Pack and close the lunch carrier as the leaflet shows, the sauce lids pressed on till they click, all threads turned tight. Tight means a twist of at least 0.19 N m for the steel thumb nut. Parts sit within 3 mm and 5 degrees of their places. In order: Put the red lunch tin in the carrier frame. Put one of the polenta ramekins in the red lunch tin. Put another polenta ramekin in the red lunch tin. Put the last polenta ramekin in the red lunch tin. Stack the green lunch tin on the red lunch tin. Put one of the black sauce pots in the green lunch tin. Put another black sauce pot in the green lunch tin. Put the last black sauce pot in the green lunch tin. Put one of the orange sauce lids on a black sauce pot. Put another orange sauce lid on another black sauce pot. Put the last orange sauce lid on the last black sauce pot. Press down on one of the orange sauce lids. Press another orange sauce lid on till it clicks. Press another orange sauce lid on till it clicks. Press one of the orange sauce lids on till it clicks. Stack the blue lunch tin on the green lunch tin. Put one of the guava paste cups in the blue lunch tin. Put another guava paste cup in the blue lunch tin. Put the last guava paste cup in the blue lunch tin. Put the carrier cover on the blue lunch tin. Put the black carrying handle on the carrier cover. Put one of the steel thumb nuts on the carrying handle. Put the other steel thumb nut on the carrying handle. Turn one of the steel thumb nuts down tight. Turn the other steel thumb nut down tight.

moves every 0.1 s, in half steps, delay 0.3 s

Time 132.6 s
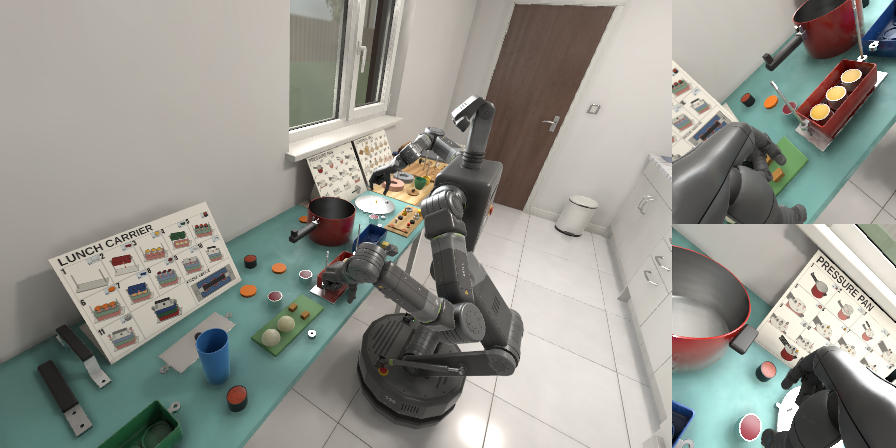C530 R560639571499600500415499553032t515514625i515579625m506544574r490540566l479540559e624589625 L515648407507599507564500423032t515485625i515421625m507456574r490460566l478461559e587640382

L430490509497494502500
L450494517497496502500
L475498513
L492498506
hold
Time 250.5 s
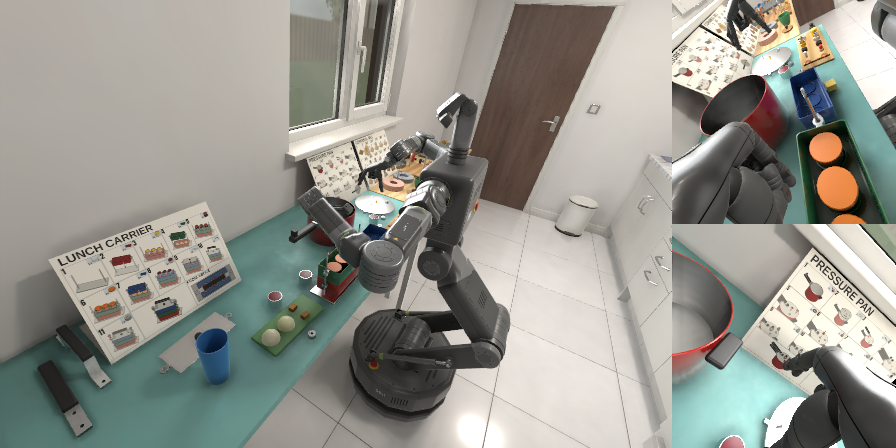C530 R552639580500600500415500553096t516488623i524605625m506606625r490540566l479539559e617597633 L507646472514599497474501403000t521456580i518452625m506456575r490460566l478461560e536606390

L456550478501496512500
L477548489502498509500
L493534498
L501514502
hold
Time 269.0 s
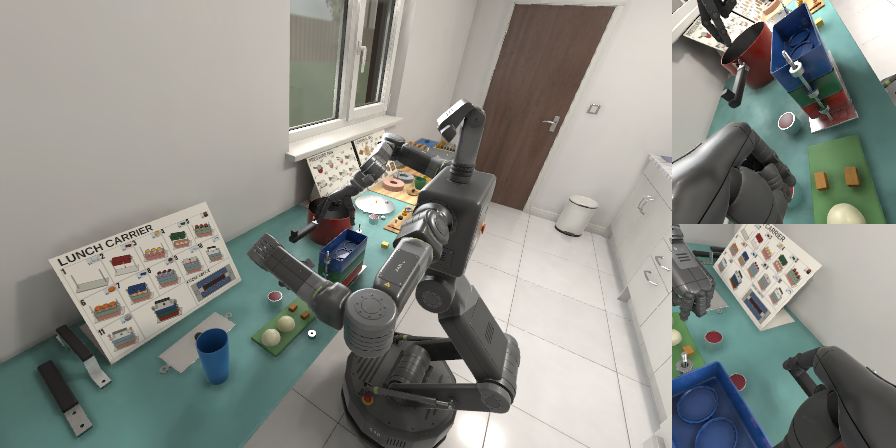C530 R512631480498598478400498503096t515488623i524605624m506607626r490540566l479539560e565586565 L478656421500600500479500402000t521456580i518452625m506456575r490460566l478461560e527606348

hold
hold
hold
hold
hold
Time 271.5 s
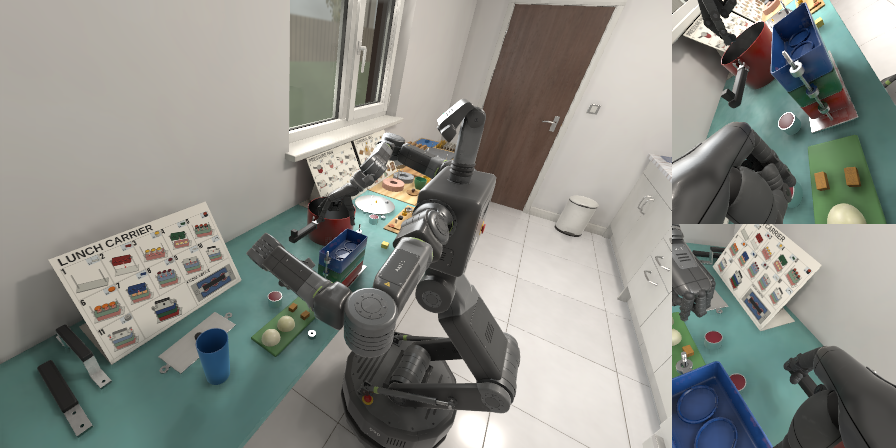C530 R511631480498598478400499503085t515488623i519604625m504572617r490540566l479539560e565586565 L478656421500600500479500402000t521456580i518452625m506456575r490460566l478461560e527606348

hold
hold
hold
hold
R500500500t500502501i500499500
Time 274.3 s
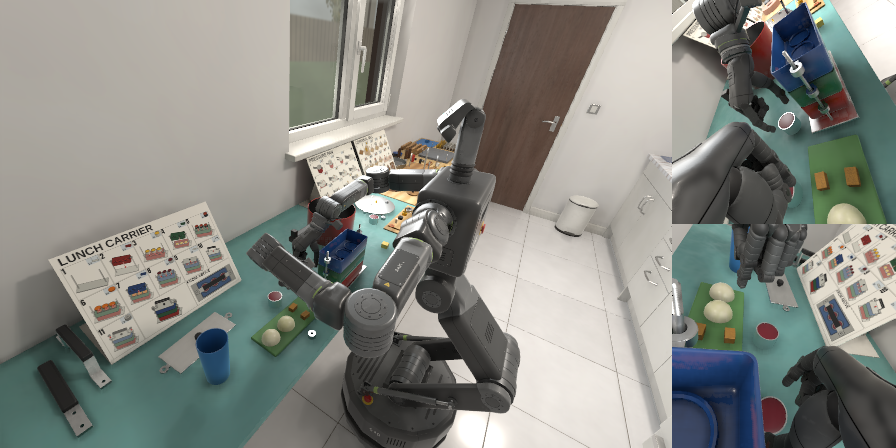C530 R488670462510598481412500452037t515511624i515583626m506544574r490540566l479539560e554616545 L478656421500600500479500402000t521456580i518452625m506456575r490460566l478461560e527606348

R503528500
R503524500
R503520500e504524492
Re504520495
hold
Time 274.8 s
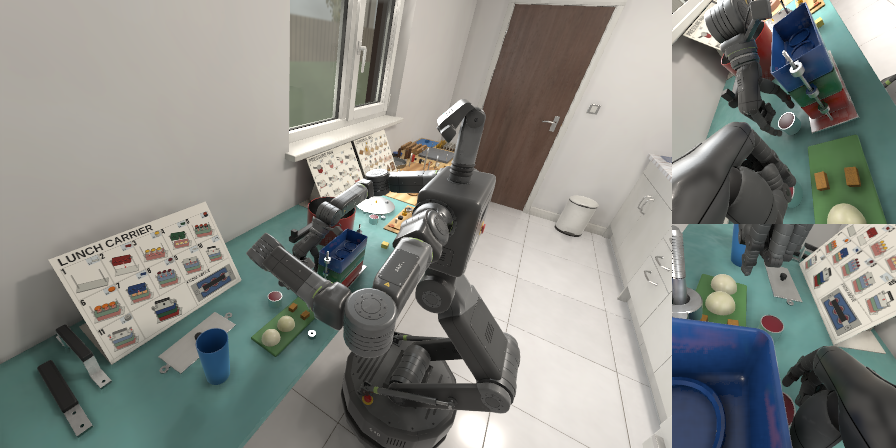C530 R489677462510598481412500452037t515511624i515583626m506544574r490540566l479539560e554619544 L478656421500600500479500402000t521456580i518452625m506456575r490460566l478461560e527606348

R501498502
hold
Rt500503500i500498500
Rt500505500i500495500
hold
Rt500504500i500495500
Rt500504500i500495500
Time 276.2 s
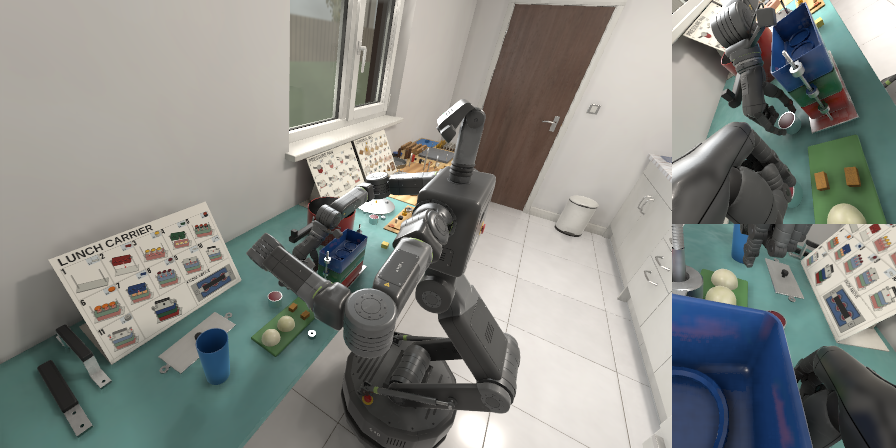C530 R489679462510598482412500452027t515517625i515575626m506544574r490540566l478539559e555622544 L478656421500600500479500402000t521456580i518452625m506456575r490460566l478461560e527606348

R503472500i502485497m500500497r500500497
R502458503501502502500m500500497l500500498
R504448505501504502500m500500497r500500497l500500498
R505430506500506500500
R507420510500510500500m500500497r500501497l500501498
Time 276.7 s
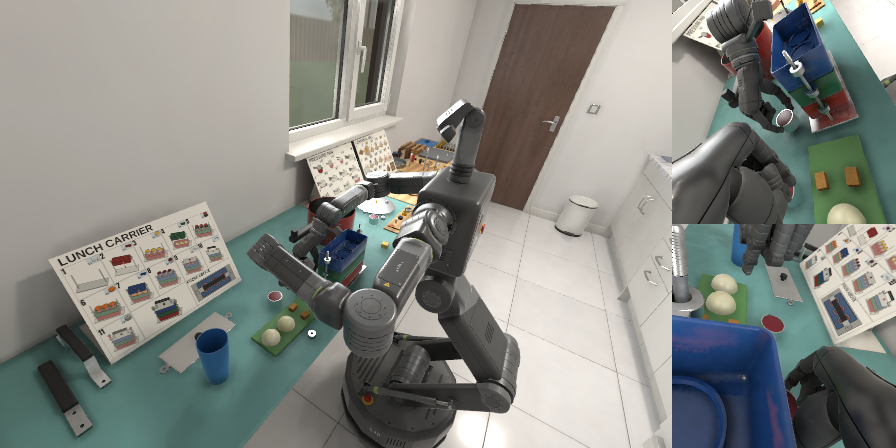C530 R489675462510598481412500452025t515518624i515574625m506544570r490540562l479540556e554621544 L478656421500600500479500402000t521456580i518452625m506456575r490460566l478461560e527606348

R509414513500512500500
R511412512500512500500m500500497r500501497l500501498
R513414511500512500500
R514416509500514500500e499440506
R521416505500514500500m500501498r499501499l500501499e501426504
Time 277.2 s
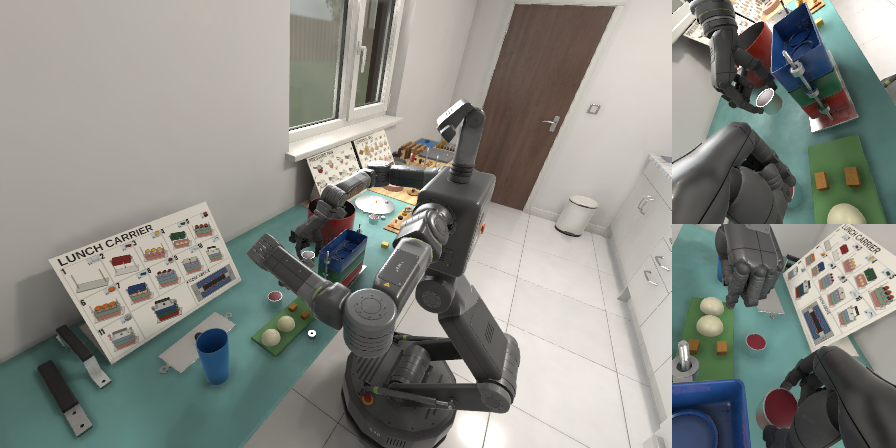C530 R490654464508598481408500461025t515518624i515574625m506544565r490541558l478541553e554608549 L478656421500600500479500402000t521456580i518452625m506456575r490460566l478461560e527606348

R530418497500514500500e502430503
R551434485499514498500e502444499
R566450471500514500500
R574476463500514500500e499446481
R572500459500512500500e496456478
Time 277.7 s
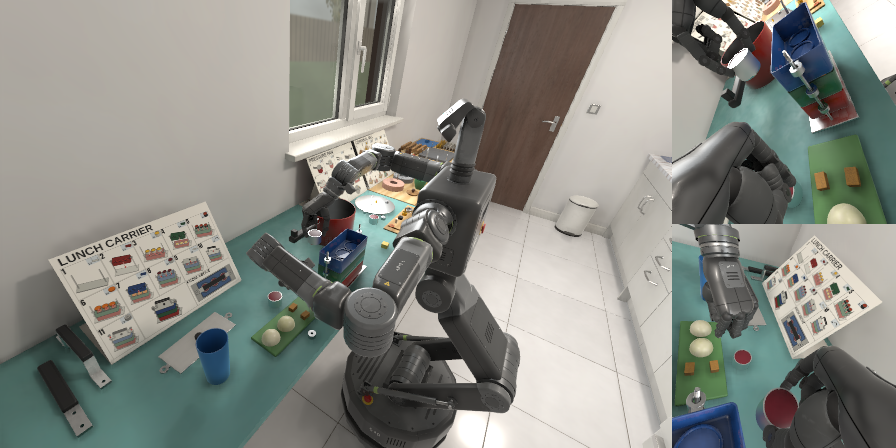C530 R497633464505598480404500473026t515518624i515574625m506545563r490542556l478542551e555591551 L478657421501600500479500402000t521456580i518452625m506456575r490460566l478461560e527606348

R553520471500508500500e493478478
R531526482e492504486
R514516495499502498500e495508494
R504506499
hold
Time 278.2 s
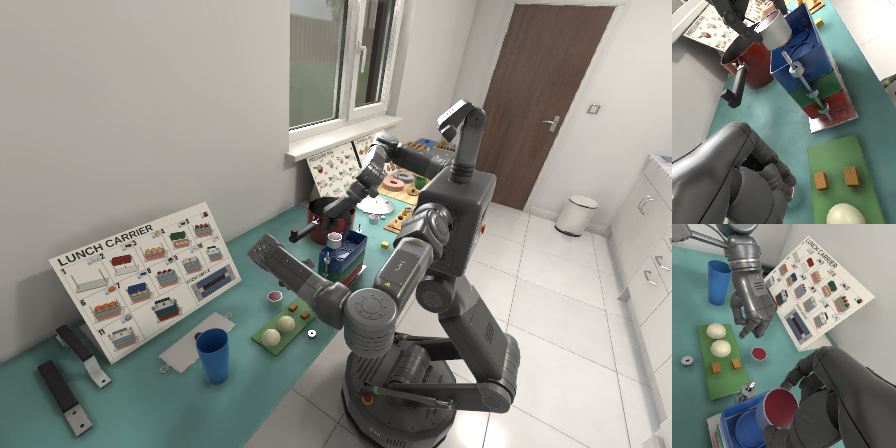C530 R512634455503598480402499482026t515518624i515574625m506545562r490542556l478542551e554584548 L478656421500600500479500402000t521456580i518452625m506456575r490460566l478461560e527606348

R501498502
R501500502
R503510500
R504522499
R506534501
R504538502
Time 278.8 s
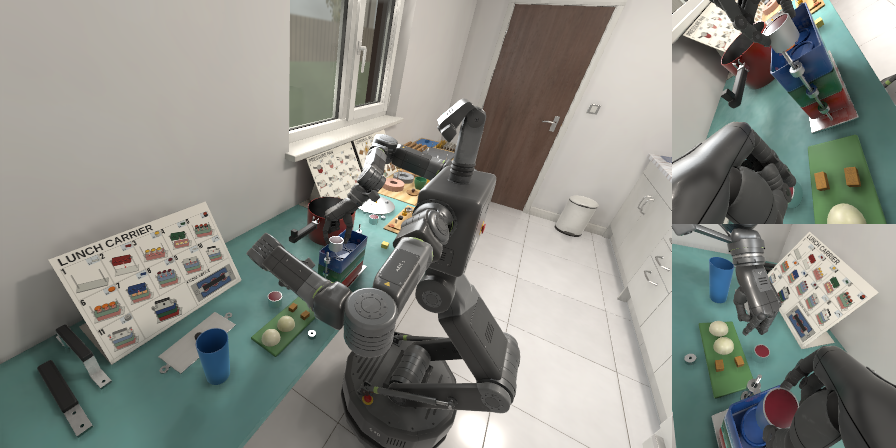C530 R512635455503598479402500482026t515518624i515574625m506545562r490542556l478542551e554585547 L478656421500600500479500402000t521456580i518452625m506456575r490460566l478461560e527606348

R503536500e494536495
R503532500e494552499
R501526502e496542498
R501520502e498522497
R501514502e497510492
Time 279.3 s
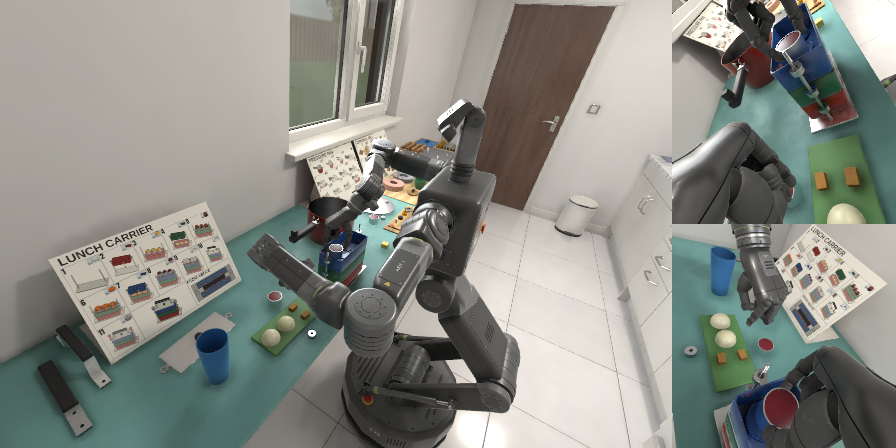C530 R513644455504598480402500482026t515518624i515574625m506545562r490542556l478542551e553593547 L478656421500600500479500402000t521456580i518452625m506456575r490460566l478461560e527606348

R503508500
R501504502
hold
hold
hold
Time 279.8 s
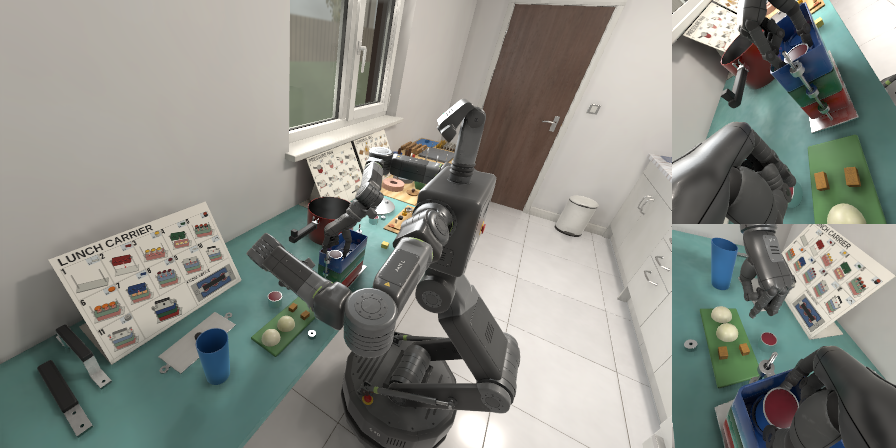C530 R513649455504598479402500482026t515518624i515574625m506545562r490542556l478542551e553597547 L478656421500600500479500402000t521456580i518452625m506456575r490460566l478461560e527606348

Lt500500502i499497501
Lt499502518i497483504
Lt497519539i497462504
Lt495542541i498455500l501500500
Lt495553526i500457496
Lt498539508
Lt499520498
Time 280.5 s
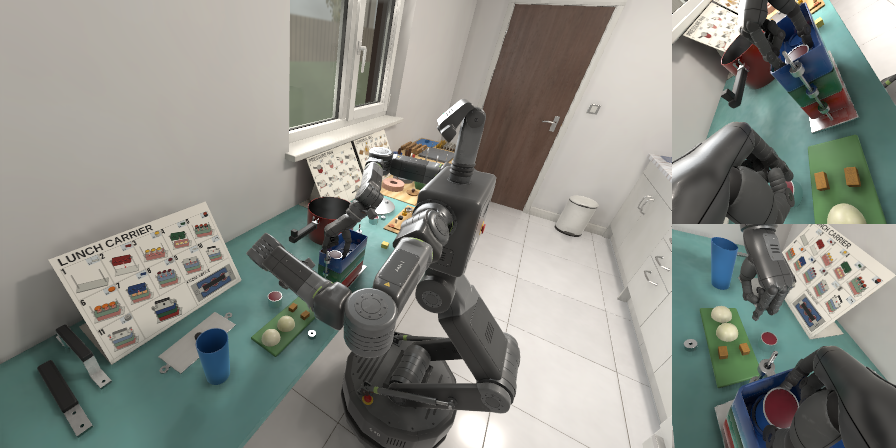C530 R513649455504598479402500482026t515518624i515574625m506545562r490542556l478542551e553597548 L478656421500600500479500402005t519463608i515429629m506456575r490460566l478461560e527606348

Lt500507498
hold
hold
Rt501508499i501492499 L491506512501496504500t500490501i500506501
Rt500499500i500499500 L479516523502492509500t500484501i500511501
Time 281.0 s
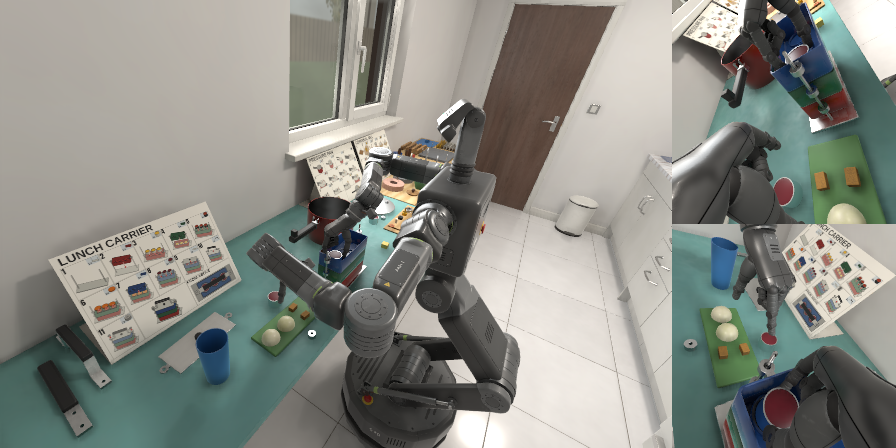C530 R513649455504598479402500482026t515518624i515574625m506545562r490542556l478542551e553597548 L478656421500600500479500402069t515510623i515396624m506456575r490460566l478461560e527606348

Ri500501500 L471526531502488513500t500485501i500512501
R501496502t500499500i500502500 L469530535501484519500t500488500i500508499
R501486502t500499500i500502500 L472534536503482520500i500508499
R503474500t500498500i500503500 L475536531503484520500i499500500
R503466500t500497500 L482534523502488516500t500492500i500505501m500500498r500500499l500499499
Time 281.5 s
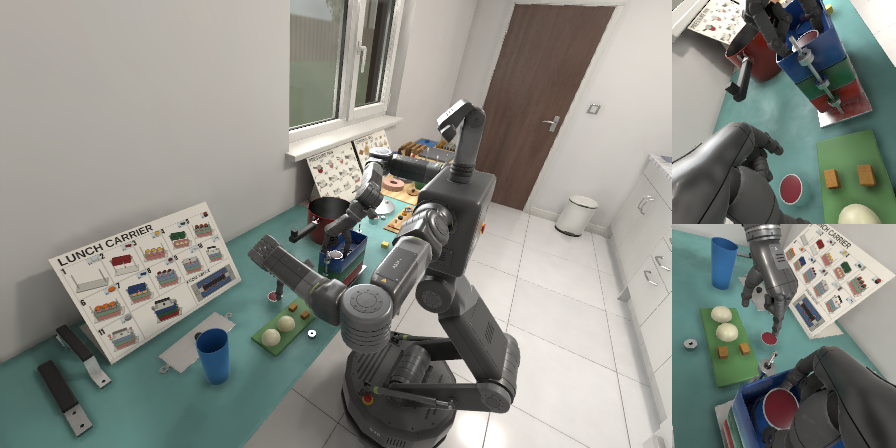C530 R513649455504598480402500482028t515516624i515575626m506545562r490542556l478542551e553597548 L474660425495600501484500401051t515498624i515407626m506456575r490460566l478461560e524604349

R502460503t500499500m500499505r500498503l500500502 L489528516501492512500t500498500i500503500m500500499r501500500l500499500
R504452509503502500500m500498507r500498506l501498505 L496516508502494506500i500503500r500500501
R509444518503508500500m500498508r500500505l501497505 Lt500501500i500502499m500500501r500500501l501500501
R516442543503512500500m500500506r500500503l501498505 L503498500t500498500i500501500
R524444567504516499500m500501505r500500502l500500503 Lt500493500i501506500m500500499r500500498l501500499
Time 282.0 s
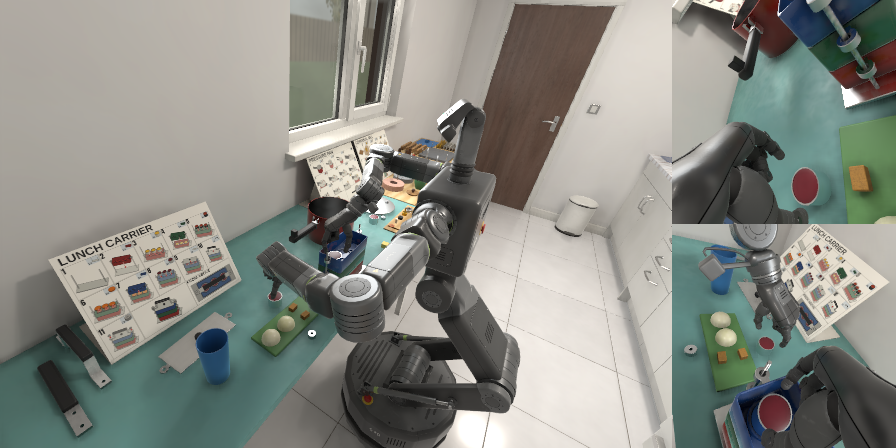C530 R513643455504598479402500482032t515514624i515578626m506544563r490542557l478542551e553593548 L467669432480598500496499400038t515488624i515414626m506456573r490460565l478461559e521600352

R530454585506520501500r500500502l500500502 Lt499500500i500502500m500501500r500500499l500501500
R533466595506522501500r500500502l500500502 Lt500502500l500501500
R535476601507524500500r500500502 Lm500500501r500500501l500500501
R535484601509526498500r500500502 Lt500502500i500499500
R534488599509526498500r500500502
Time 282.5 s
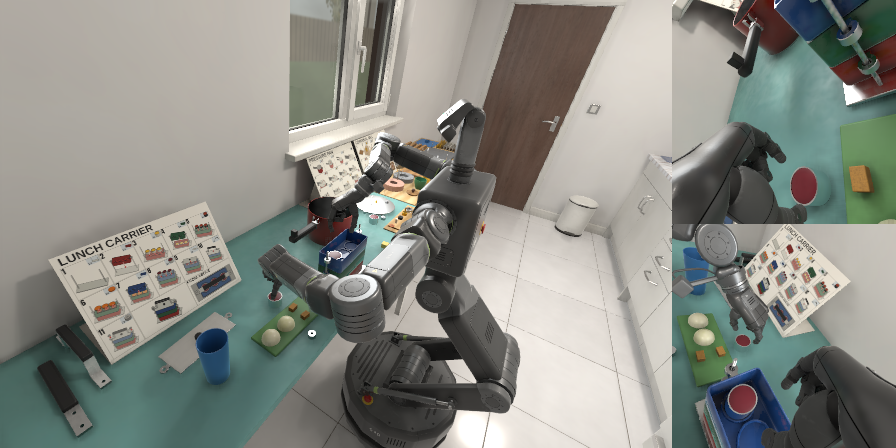C530 R517629468501598483400500494031t515515624i515578626m506544573r490540563l478540558e559583556 L466670432479598501498500400032t515485624i515419625m506456573r490460565l479461559e521601351

R535492601509528498500
R536494603508528497500
R535498601508526497500
R534502604508526497500
R533506602508526497500
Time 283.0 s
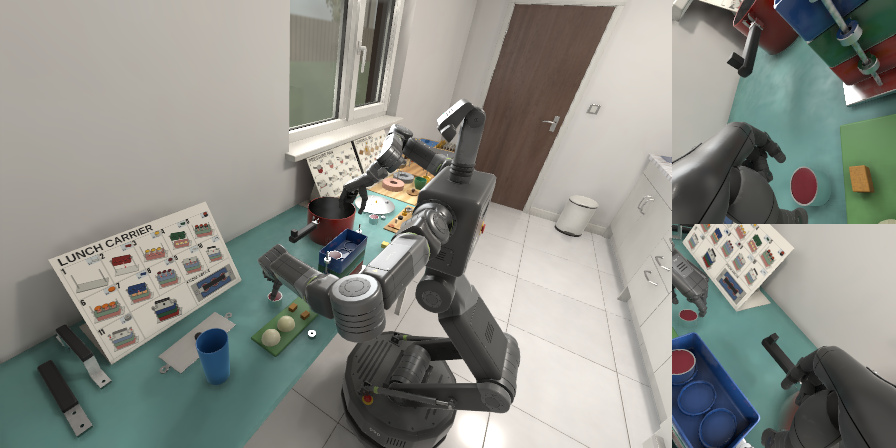C530 R527625497497599490402499520031t515515624i515579626m506544574r490540566l478540559e577578575 L466670432479598501498500400037t515489624i515417625m506456574r490460566l479461560e521601351

R534512599508524497500
R534520597508522497500
R530534585506520498500
R523544568503516498500
R515548544503512498500
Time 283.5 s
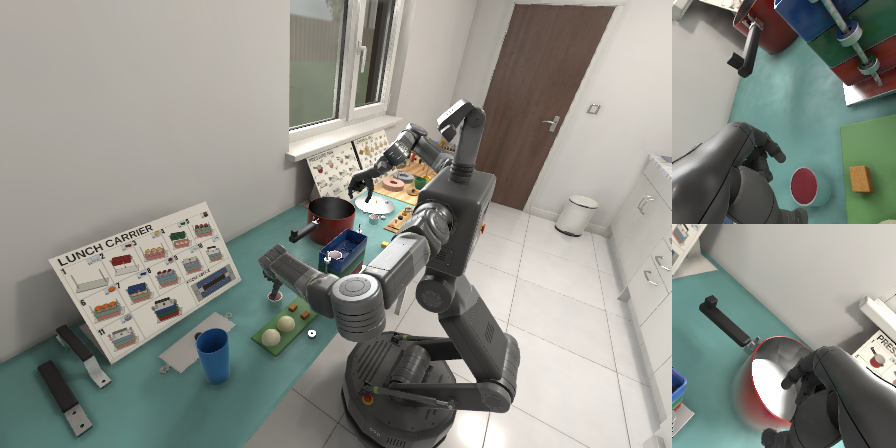C530 R534626522498600496409500541031t515515624i515579626m506544574r490540566l478540559e593580585 L467670432479598501498500400037t515489624i515417625m506456574r490460566l479461560e521601351

R508542524503508498500
R503526510
hold
hold
hold
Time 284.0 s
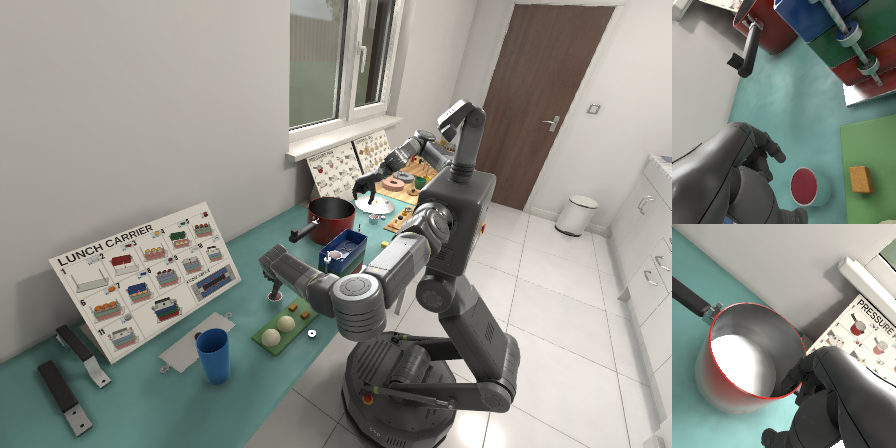C530 R540638537500600500415500553031t515515624i515579626m506544574r490540566l478540559e604588591 L467670432479598501498500400037t515489624i515417625m506456574r490460566l479461560e521601351

L501508502
L500520503498502501500
L500528503
L500530500
L502526499
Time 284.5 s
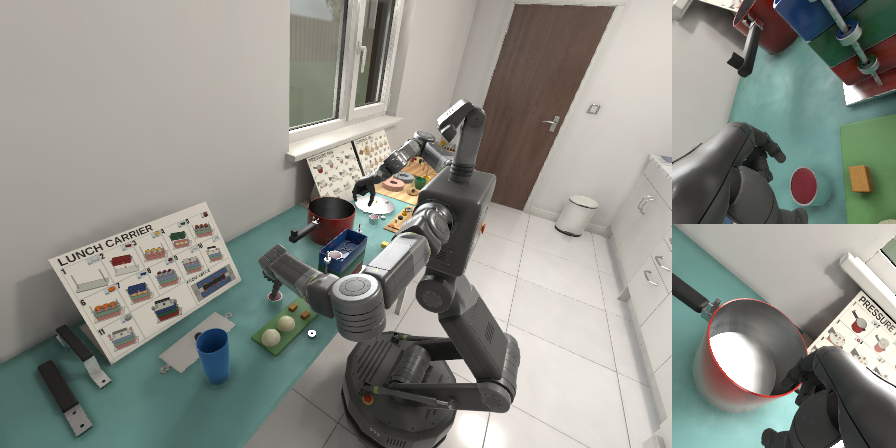C530 R539639537500600500415500553031t515515624i515579626m506544574r490540566l478540559e604588591 L466671432479598501498500400037t515489624i515417625m506456574r490460566l479461560e520600352

L503518500
L501508502
hold
hold
hold
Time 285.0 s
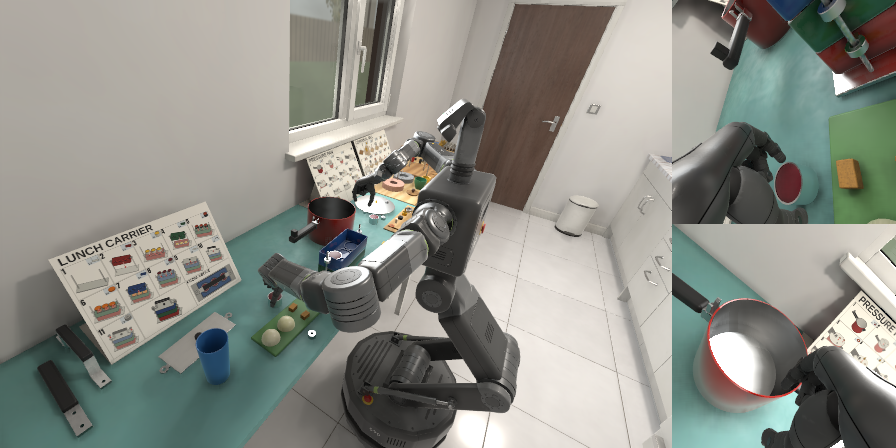C530 R539639537500600500415500553031t515515624i515579626m506544574r490540566l478540559e604588591 L466678432479598500497500400037t515489624i515417625m506456574r490460566l479461560e517598354

Lt500495500i500505500
hold
Lt500495500i500505500
Lt500496500i500505500
Lt500496500i500505500
Li500505500
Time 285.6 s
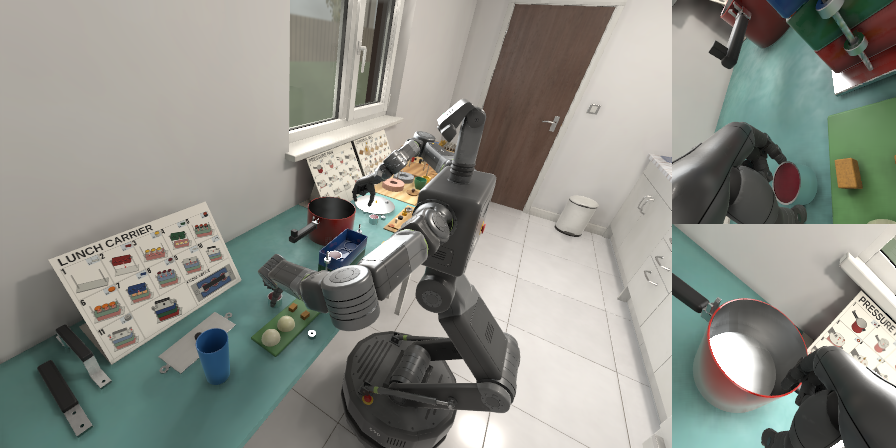C530 R539639537500600500415500553031t515515624i515579626m506544574r490540566l478540559e604588591 L466678432479598500497500400031t515485624i515422625m506456574r490460566l479461560e517598354

Lt500498500i500502500
Lt501493499i501507499m500500498r500500498l500500498
Lt501487498i501513498m500500497r500500497
Lt501486497i501514497m500500497l501500497
L501492502t500485497i501515497m500500497r500500497l501499497
L501480502t501485497i502515497m500500497r500500497
L504466505500502500500m500500497r500500497l501500498
L510454510500506500500m500500497r500500497l500500498
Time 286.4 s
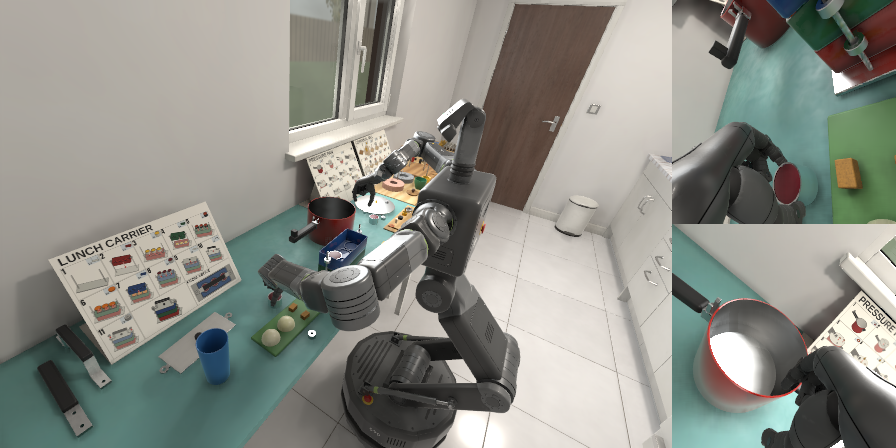C530 R539639537500600500415500553031t515515624i515579626m506544574r490540566l478540559e604588591 L466678432479598500497500400026t515482624i515426625m506456572r490460564l479461558e517598354

L519446523500512500500
L528440539500518500500m500500497r500499497l500500498
L539438553500524500500
L546434566500530500500m500500497r500499498l500499498
L552436571499536498500
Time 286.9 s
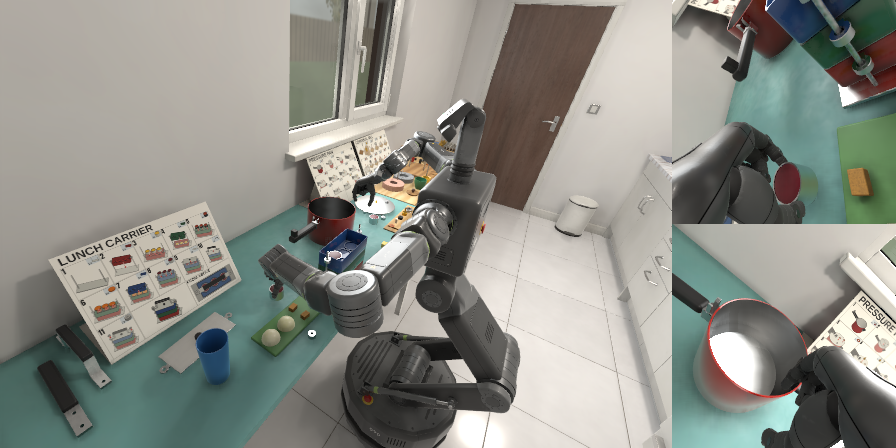C530 R539638537500600500415500553031t515515624i515579626m506544574r490540566l478540559e604588591 L469668435479598502491500400025t515482624i516426625m506456567r490460560l479460554e519598353

L552438571499538498500
L551438569502538499500m500499498r499499499l500499499
L547440564502536499500
L549442563500538500500
L549444563500538500500r500499499
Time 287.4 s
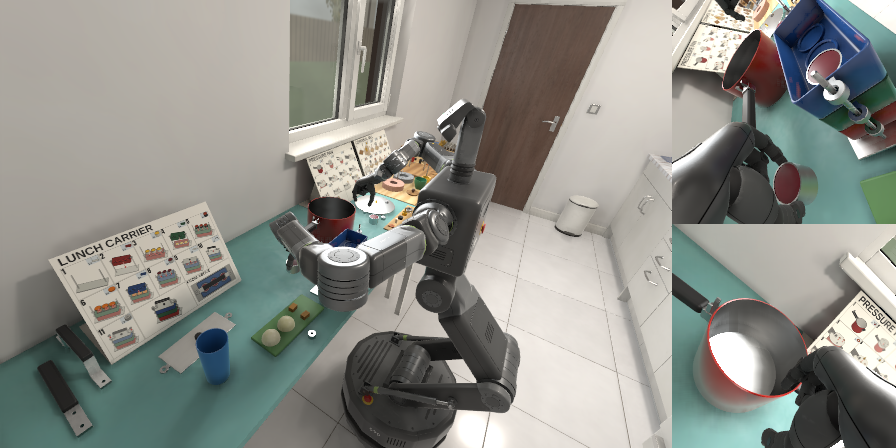C530 R539639537500600500415500553031t515515624i515579626m506544574r490540566l478540559e604588591 L481652453481598507461499408025t515481624i516426625m506456564r490459557l478459552e510585362

L552442564502538499500
L555440561502538499500
L568448545500536500500
L585460517500536500500
L593476488502534499500
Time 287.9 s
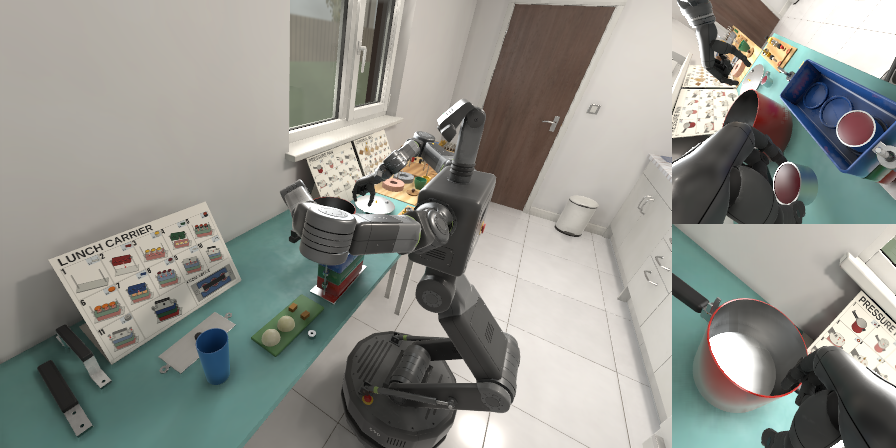C530 R539639538500600500415500553031t515515624i515579626m506544574r490540566l478540559e604588591 L494637470485598514432500427026t515481624i516426625m506455562r490458556l478458551e502572377

L589492469500528497500
L568510465499522498500
L545524474500516500500
L527526485
L512512496502504499500
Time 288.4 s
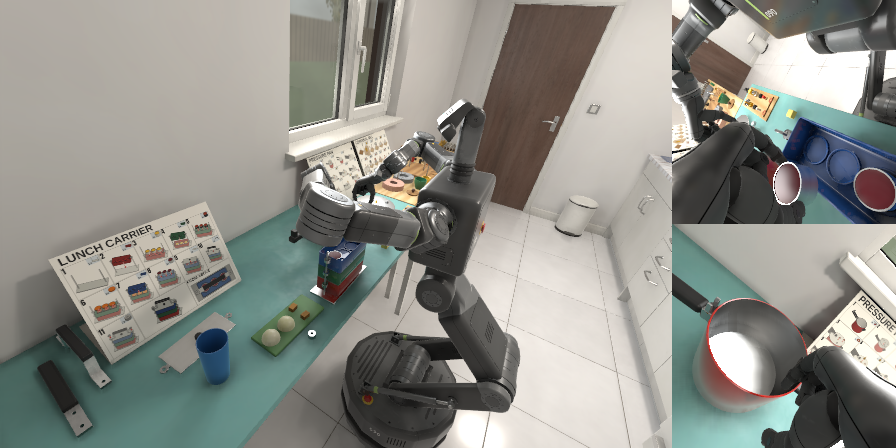C530 R539639538500600500415500553031t515515624i515579626m506544574r490540566l478540559e604588591 L514630471489598518415500448026t515481624i516426625m506455562r490458556l478458551e503570378

hold
L500498500499500498500
hold
hold
hold
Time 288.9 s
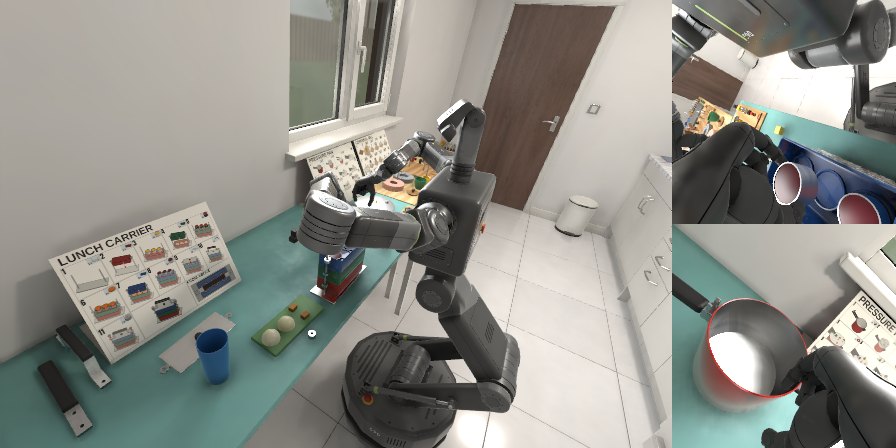C530 R539639538500600500415500553031t515515624i515579626m506544574r490540566l478540559e604588591 L521634468491598519411500455026t515481624i516426625m506455562r490458556l478458551e503572376

hold
L502498499
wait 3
L501510502
L501524502
L501538502
L501544502501500502500
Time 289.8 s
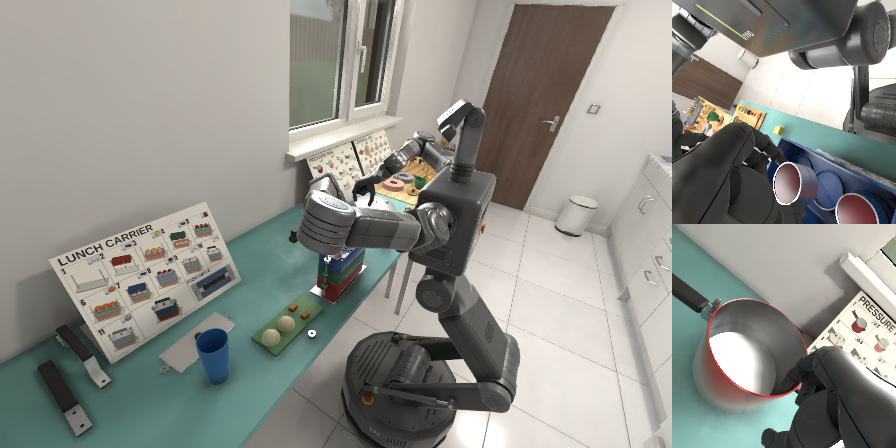C530 R539639538500600500415500553031t515515624i515579626m506544574r490540566l478540559e604588591 L520635467491598518411501455026t515481624i516426625m506455562r490458556l478458551e503572376

L500542500
L500534500
L502526499
L503518500
L503512500
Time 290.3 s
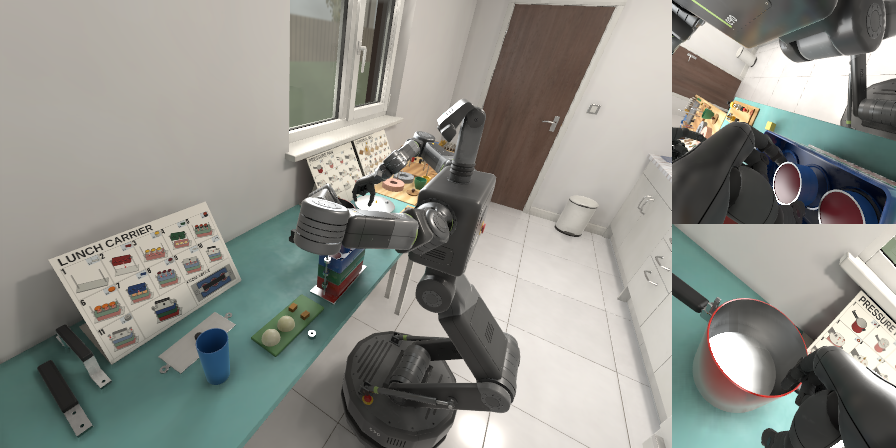C530 R539639538500600500415500553031t515515624i515579626m506544574r490540566l478540559e604588591 L520646468491598519411500455026t515481624i516426625m506455562r490458556l478458551e500575378

L501508502
L500504500
hold
hold
R511506514t500498500i500503500 Lt501489498i501512498
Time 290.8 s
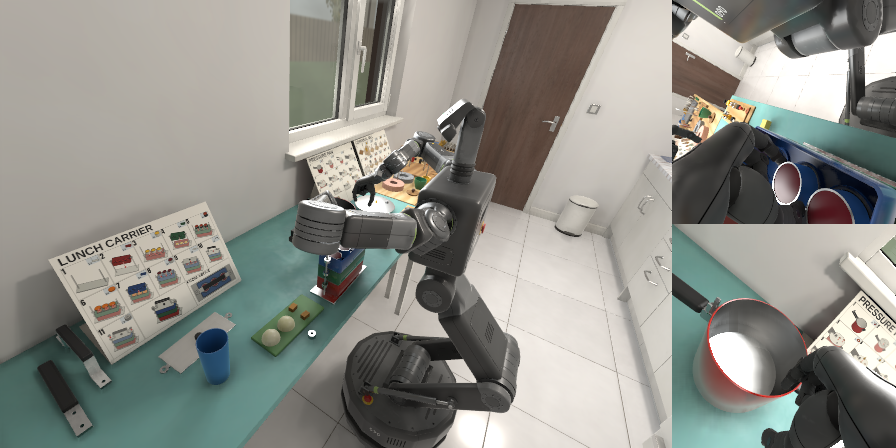C530 R539639538500600500415500553031t515515624i515579626m506544574r490540566l478540559e604588591 L520650468491598519411500455026t515481624i516426625m506455562r490458556l478458551e500576379

R521512535500498500500t500496500i500504500 Lt500496500i500504500
R533522558500492500500 Lt500501500i500499500
R541528572500488500500 L503498500t500502500i500499500
R547534577500488500500 L503488500t500502500i500498500
R547536577500486500500 L503474500t500502500i500498500
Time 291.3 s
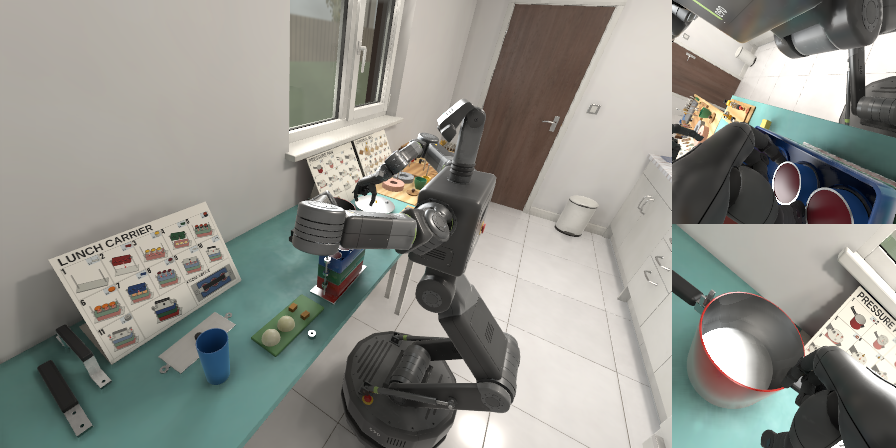C530 R542640542500600500414500552035t515512624i515581626m506544574r490540566l478540559e609589593 L520650468491598519411500455027t515482624i515425626m506455562r490458556l478458551e500576379

R543538575501486502500 L500462500501500502500t500502500
R542542574501486502500 L498456497501498502500t500501500m500501502r500501502l500501501
R542550571500486500500 L489452486499490498500i500499500m500501506r500501504
R537554564500486500500 L480450473496480498500m500500507l501502505
R530558555500488500500 L466452461496472498500m500499507r500501507l501501504
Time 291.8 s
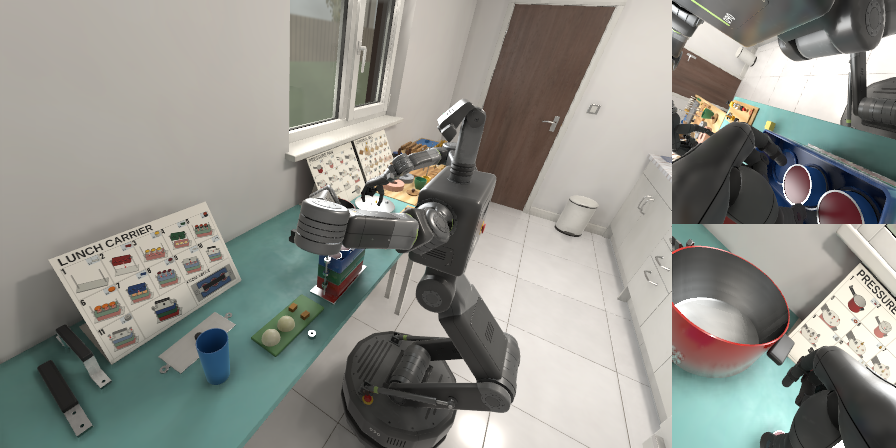C530 R553650563500600500409500540037t515511624i515582626m506544574r490540566l478540559e641597594 L520644468490598519411500455031t515485624i515422626m506455562r490458556l478458551e501575377

R522558541500490500500 L459454451495466496500m500500506r500501505
R513552525500492500500 L455460449495462496500r500501505l500500502
R507542512 L456464450495462496500m500501503r500500502l500500502
R502524506500498500500 L457470452494462495500r500500502
L458474454494462495500l500500502
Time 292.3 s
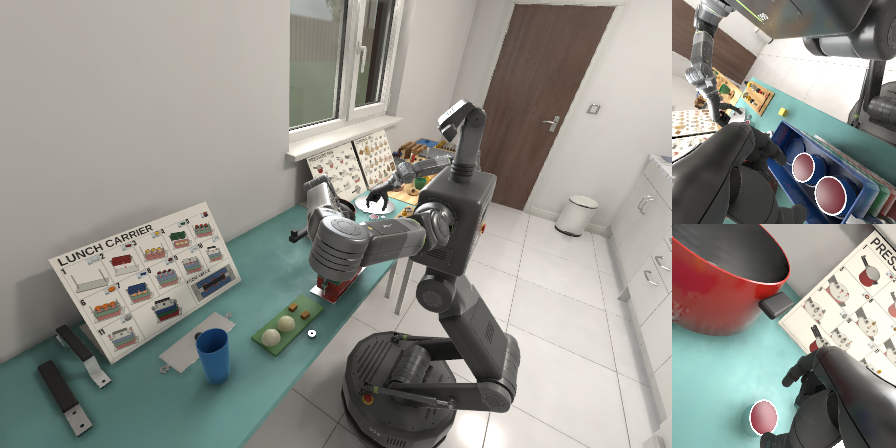C530 R562667577500600500404500529037t515511624i515582626m506544574r490540566l478540559e660600588 L512630457488598513426500433031t515485624i515421626m506456573r490460564l479460556e511581362

L458482454495462496500
R499498498 L458494454496462495500
L461512457496462495500
L466528461495464494500l501501501
L472542469498464494500
